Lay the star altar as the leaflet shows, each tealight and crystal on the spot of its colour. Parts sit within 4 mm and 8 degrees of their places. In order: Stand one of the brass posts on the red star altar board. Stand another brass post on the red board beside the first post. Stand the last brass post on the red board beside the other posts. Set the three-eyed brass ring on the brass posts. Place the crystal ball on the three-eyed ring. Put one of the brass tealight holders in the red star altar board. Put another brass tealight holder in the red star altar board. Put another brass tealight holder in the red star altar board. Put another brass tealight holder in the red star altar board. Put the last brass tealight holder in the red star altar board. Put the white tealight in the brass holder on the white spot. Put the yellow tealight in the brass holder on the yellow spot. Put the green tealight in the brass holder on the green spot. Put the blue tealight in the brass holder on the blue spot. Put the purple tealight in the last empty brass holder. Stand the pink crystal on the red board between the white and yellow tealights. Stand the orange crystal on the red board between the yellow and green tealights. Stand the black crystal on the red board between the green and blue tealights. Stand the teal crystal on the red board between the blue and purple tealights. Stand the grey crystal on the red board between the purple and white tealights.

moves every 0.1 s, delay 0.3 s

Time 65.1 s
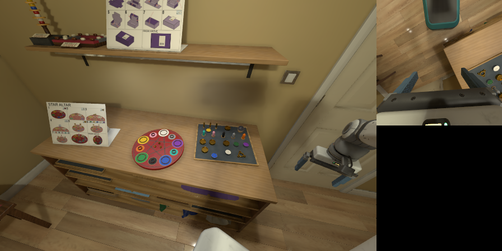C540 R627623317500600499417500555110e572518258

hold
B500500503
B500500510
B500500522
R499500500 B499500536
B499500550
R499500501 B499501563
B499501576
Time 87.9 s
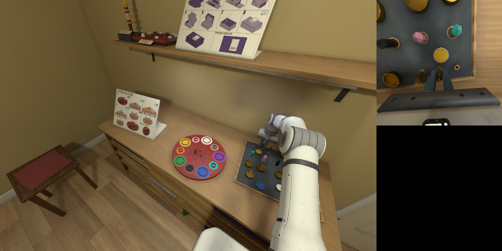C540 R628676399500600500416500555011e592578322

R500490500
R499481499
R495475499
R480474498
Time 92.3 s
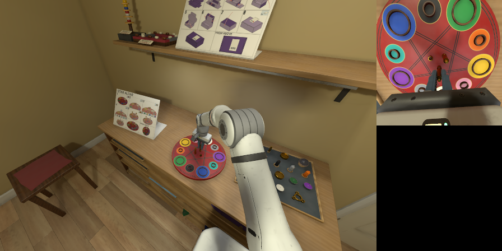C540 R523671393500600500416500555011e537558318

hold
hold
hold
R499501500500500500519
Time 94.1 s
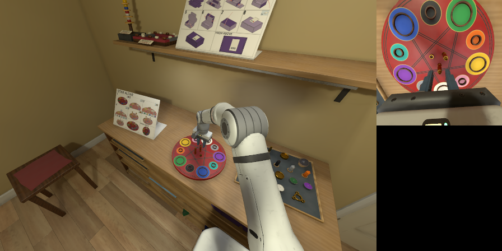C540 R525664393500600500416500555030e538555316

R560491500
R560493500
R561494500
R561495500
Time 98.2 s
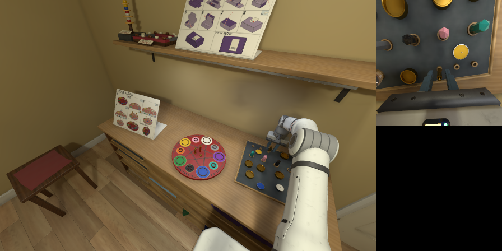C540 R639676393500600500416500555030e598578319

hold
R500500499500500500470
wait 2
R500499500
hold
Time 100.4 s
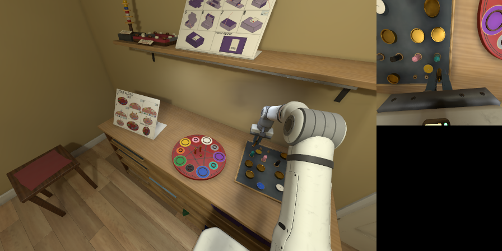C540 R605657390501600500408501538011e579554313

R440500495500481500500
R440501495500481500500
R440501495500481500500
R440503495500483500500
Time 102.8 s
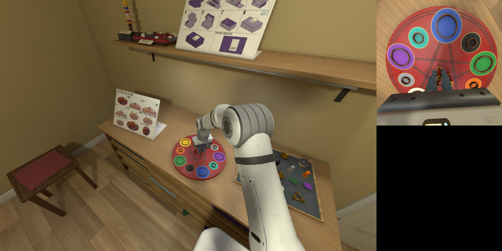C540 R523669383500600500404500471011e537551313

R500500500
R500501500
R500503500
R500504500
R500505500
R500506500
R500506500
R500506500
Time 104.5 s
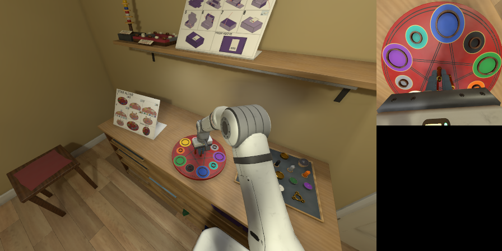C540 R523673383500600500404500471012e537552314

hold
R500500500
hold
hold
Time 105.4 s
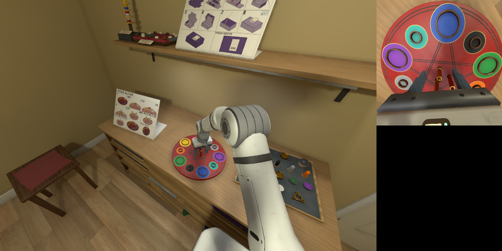C540 R523674383500600500404500471065e537553314

R504473497
R516471491500501500500
R530476484
R543483478500502500500
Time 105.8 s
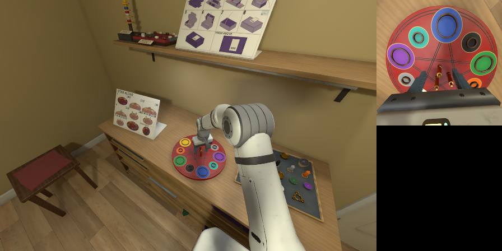C540 R523668383500600500404500471065e537550312

R549489474
R552493471500502500500
R553495471500502500500
R553496471499502499500
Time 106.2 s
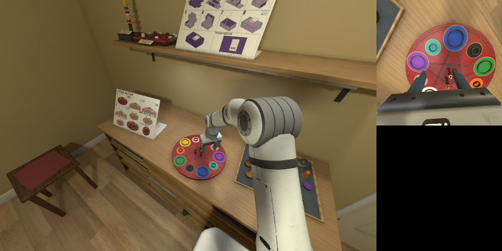C540 R536659377500600501404500473065e543542305

R553497472499502499500
R553497472
R553498472500502500500
R553499472500502499500
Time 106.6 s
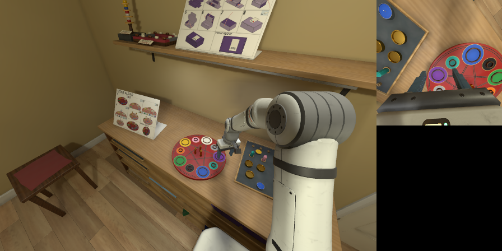C540 R557657365500600500403500475065e553535297

R553500472500502499500
R553500472500502499500
R553501472
R553503471499502499500
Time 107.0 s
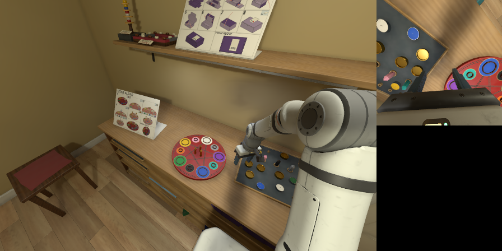C540 R578656354500600501403500478065e563531291

R553504472499502499500
R553506472500502500500
R552508472500502500500
R552510472500502499500
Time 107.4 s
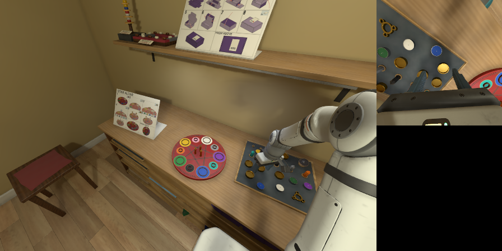C540 R600657342500600500402500480065e572529285

R551512473499502499500
R551515473499502499500
R548519474
R542521478500502499500
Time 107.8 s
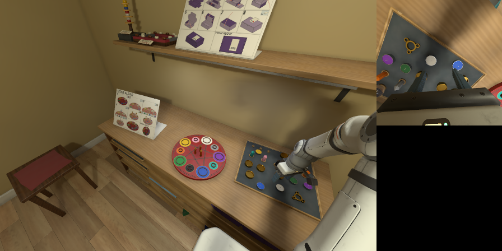C540 R620660331500600501401500483065e583530282

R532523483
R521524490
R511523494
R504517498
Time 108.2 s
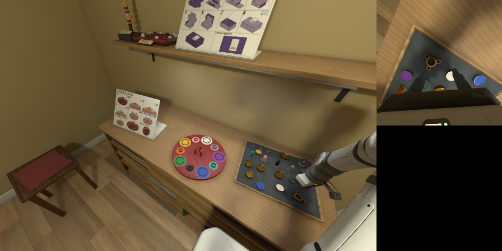C540 R638668321500600500401500485065e595535281

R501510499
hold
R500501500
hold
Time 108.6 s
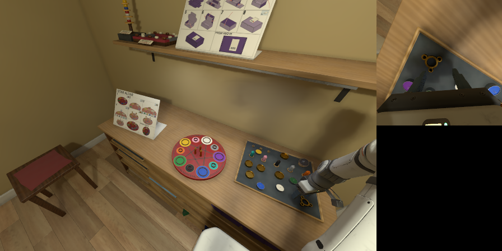C540 R642676319500600500401500486065e602541283

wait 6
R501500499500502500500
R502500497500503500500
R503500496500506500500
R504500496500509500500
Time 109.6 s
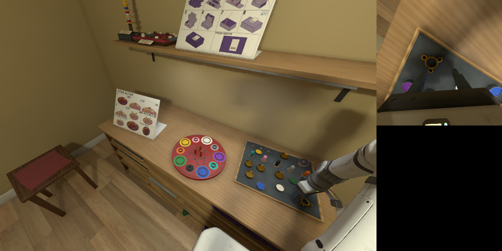C540 R643677319500600500401500486065e603541283

R504500496500512500500
R504500496500514500500
R504500496500517500500
R505500496500519500500
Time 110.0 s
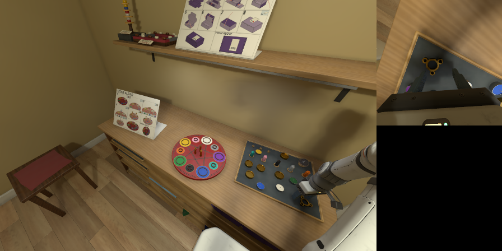C540 R644677318500600500400500495065e603541283

R505501496500520500500
R504501496501519500500
R504501496501519500500
R504500495500519501500
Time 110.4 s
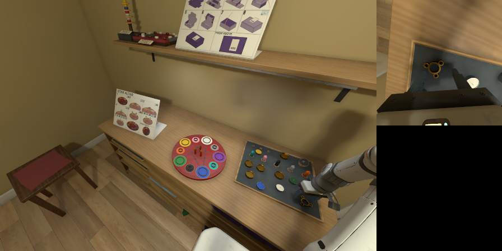C540 R646677316500600500402500519065e604541282

R505501495500517501500
R505502496500515500500
R505506496500511500500
R504509496500507500500
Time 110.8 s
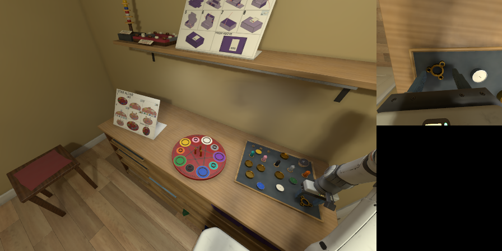C540 R647678314500600500411500545065e606542281

R503511497
R501509498
R500505500
hold
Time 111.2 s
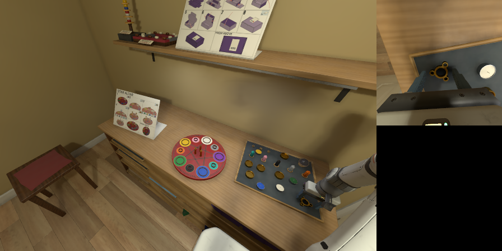C540 R649680313500600500418500557065e608543281

hold
R500500500500500500460
R500500500500500500460
R500500500500500500460
R500500500500500500460
R500500500500500500460
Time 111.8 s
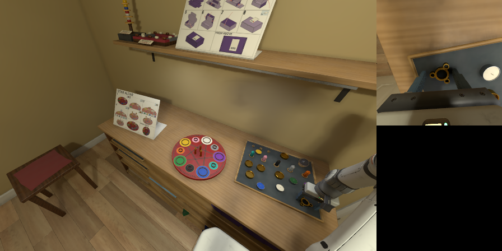C540 R649682313500600500418500557065e609545281

R500500500500500500460
R500499500500500500490
R500496500500500500490
R499491500500500500490
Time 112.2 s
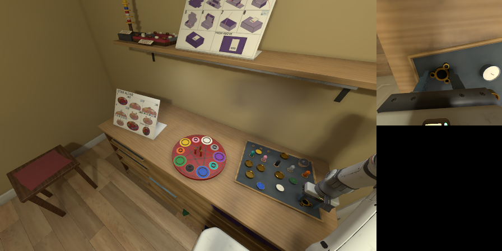C540 R649682313500600500418500557048e609545281

R497482501
R493475504
R484468509
R474466514500501500500
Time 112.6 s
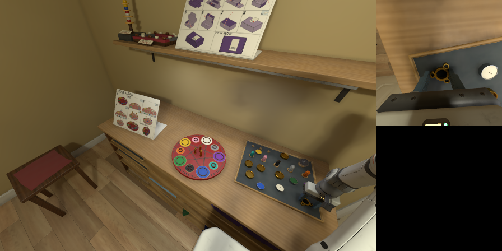C540 R649680313500600500418500557047e608544281

R465467520
R458471524500502500500
R454475527500503500500
R452479527500504501500
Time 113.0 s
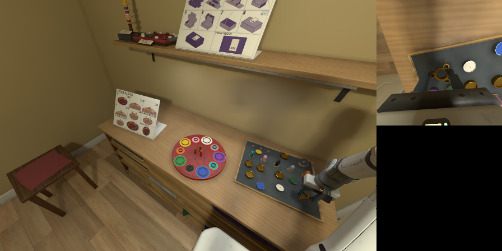C540 R642668317500600500418500557047e600536278

R451482528501504501500
R450486528501505501500
R449489528500506501500
R450491529500506501500
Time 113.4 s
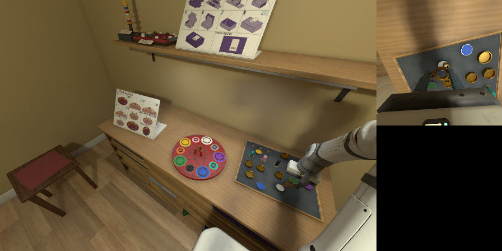C540 R624658328501600500421501561047e586530279

R450493530500506501500
R449494530501507501500
R448496530501507500500
R449498529501507500500
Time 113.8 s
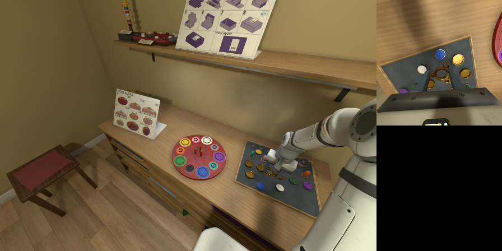C540 R604654339500600500426500567047e575527281

R449500530500507501500
R449500529500507501500
R449501530500507501500
R449501529501507501500
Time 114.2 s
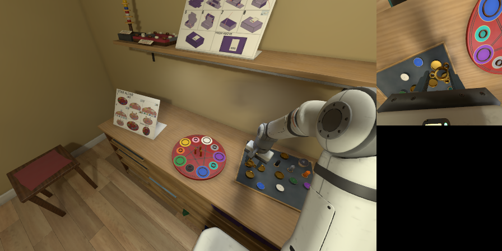C540 R583652351501600500432500574047e566528285

R449502529501507501500
R449503529500506501500
R449503530500505500500
R449504530500505500500
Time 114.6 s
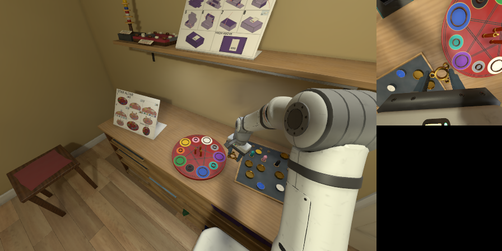C540 R563653363500600500440500580047e558531292

R450505529501504501500
R451507528501503501500
R456508525500502501500
R461509522
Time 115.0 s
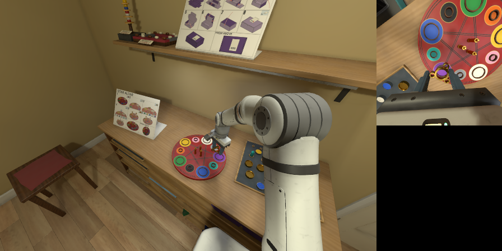C540 R542654375501600500446501584047e548537300

R470511517
R479512513
R489511507
R496509502
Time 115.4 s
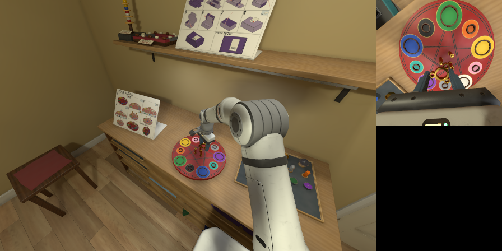C540 R525658384500600500448500586047e540545308

R500505500
hold
hold
R500500500
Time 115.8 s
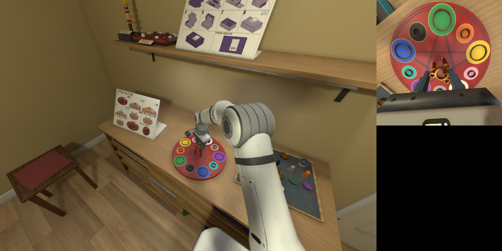C540 R521662387500600500448500586047e536550312

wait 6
R500500499
R500501499
R500503500
R500504500
R500505500
R500505500
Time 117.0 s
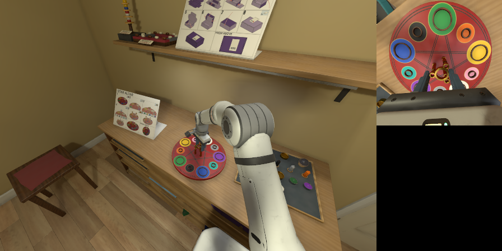C540 R521663387500600500448500586047e536550312

R500506500
R500506500
R500505500
hold
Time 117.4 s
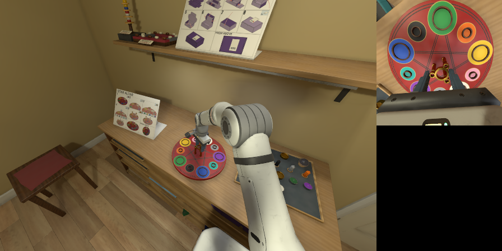C540 R521665387500600500448500586047e536551313

R500501500
hold
hold
R500500499500500500522
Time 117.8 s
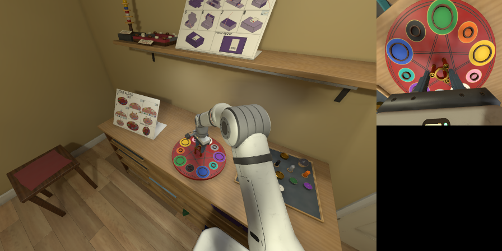C540 R521667387500600500448500586047e536552314

hold
hold
hold
hold
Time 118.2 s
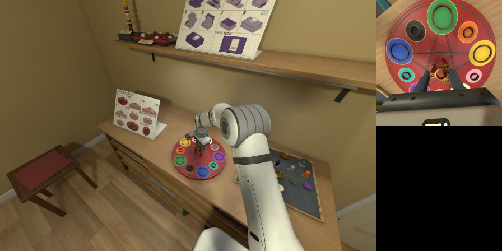C540 R521667387500600500448500586050e536552314

hold
R500498500
R500494500
R502488500
R508483499
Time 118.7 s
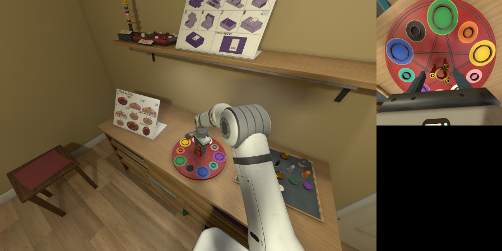C540 R521667387500600500448500586069e536552314

R520480497
R535482495
R547485494500499500500
R555488494500498500500
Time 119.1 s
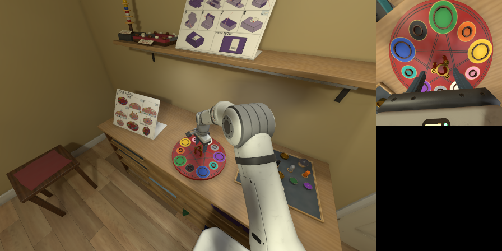C540 R523662387500600500448500586069e537550312

R558490493500497499500
R560493493500496499500
R560494493500495499500
R561495492500495500500
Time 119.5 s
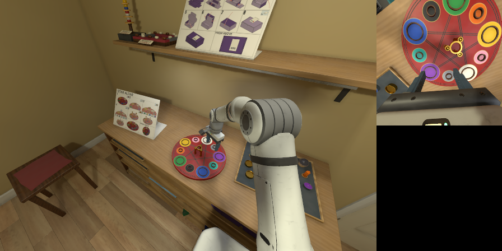C540 R542656384499600500447499585069e546544308

R561496492500494500500
R561496493500494499500
R560497493500493499500
R560498493500493499500
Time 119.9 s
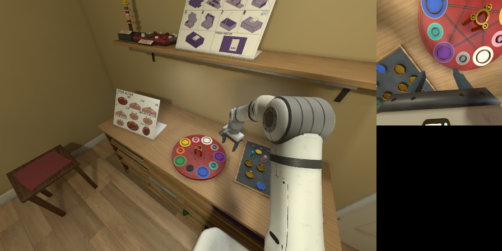C540 R566654381499600500441499581069e557541305

R560499493500493499500
R560500493500493499500
R560500493500493500500
R561500492500493500500
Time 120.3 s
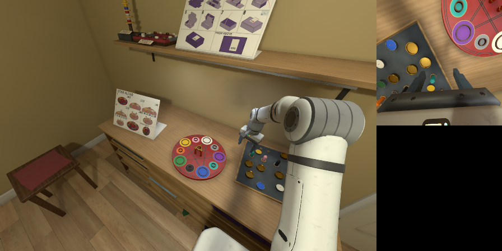C540 R591653379500600501434499575069e569541304

R561501492500493499500
R560502492500493499500
R560503493499494499500
R560503493500494499500
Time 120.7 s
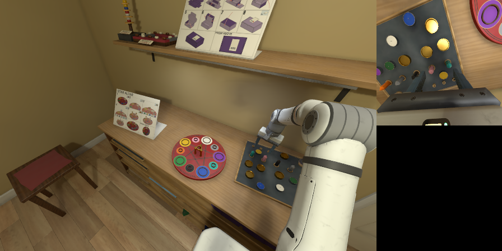C540 R615653376499600501427499568069e580544303

R560504493500494499500
R560504492500495500500
R560506493500496500500
R560508493500497499500
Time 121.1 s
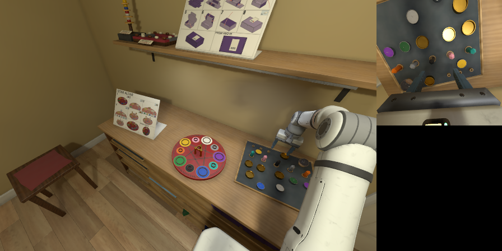C540 R639655372500600500421500561069e592551303

R557510493500497499500
R551511493
R543513494500499500500
R531515496
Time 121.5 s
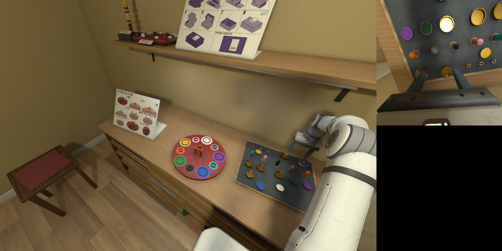C540 R663657370500600500417500556069e606561303

R519516498
R509514499
R503509500
R500504501
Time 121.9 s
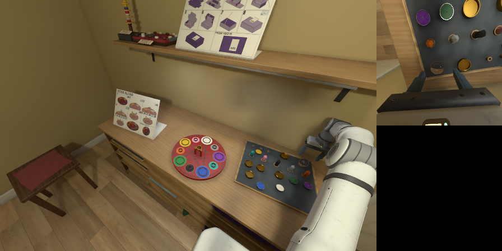C540 R678663368499600500417499555069e616575304

hold
R499501500
hold
hold
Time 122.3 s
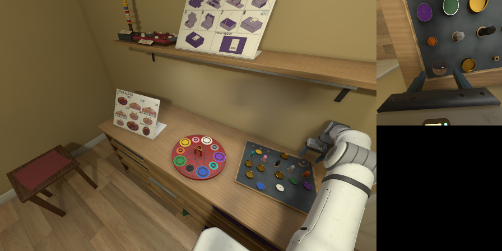C540 R680666368500600500417500555069e618579304

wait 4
R500502500
R499507500
R499514501
R500520501
R500522500
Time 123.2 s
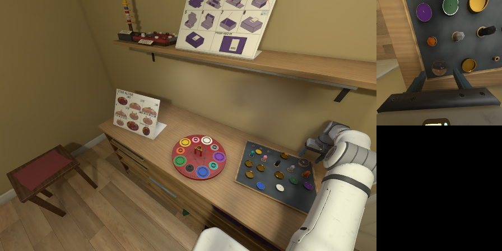C540 R680667368500600500417500555069e618579304

R500520500
R500514499
R500509500
R500504500
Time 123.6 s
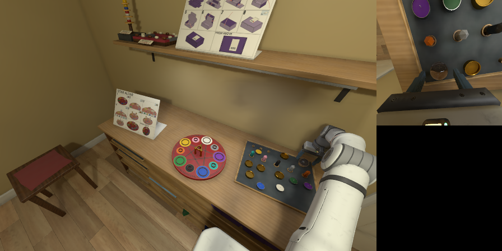C540 R680674368500600500417500555069e618582305

hold
hold
hold
R500499500500500500475
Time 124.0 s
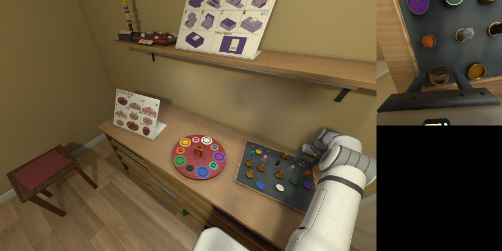C540 R680678368500600500417500555069e619585306

hold
hold
hold
hold
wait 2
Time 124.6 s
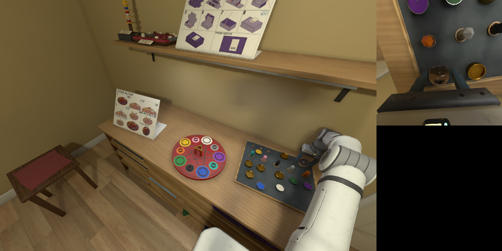C540 R680678368500600500417500555056e619585306

R500500500500500500494
R500498500
R500494500
R498486500
R495477500
R487470501
R476467502
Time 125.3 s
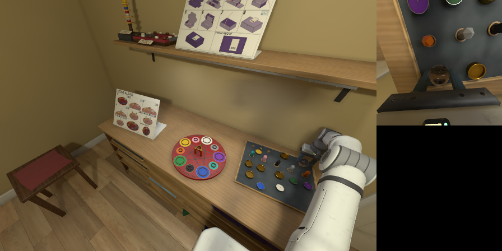C540 R680678368500600500417500555049e619584306

R464466504
R454469505
R448473506
R445478507
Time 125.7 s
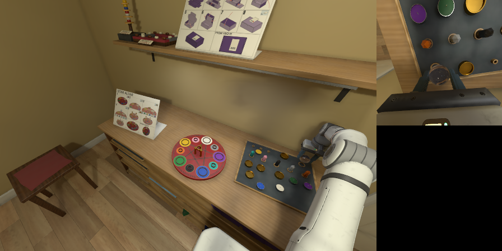C540 R675668368500600500417500555049e615575305

R444481507
R443485507
R443487507
R443489507
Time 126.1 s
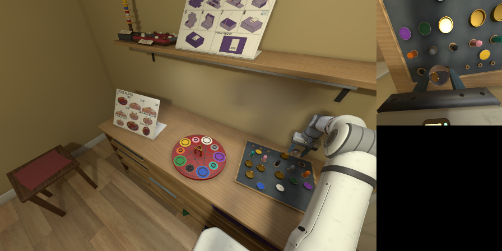C540 R655657371500600500417500555049e603559303

R442491507
R442493507
R441494507
R442496507
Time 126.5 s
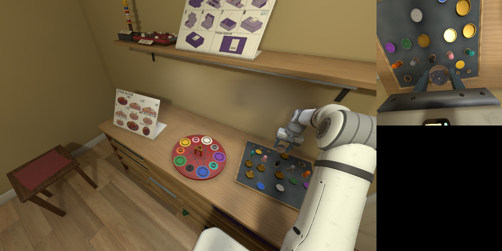C540 R633651374500600500417500555049e590549302

R441497507
R441498507
R441499507
R442500507
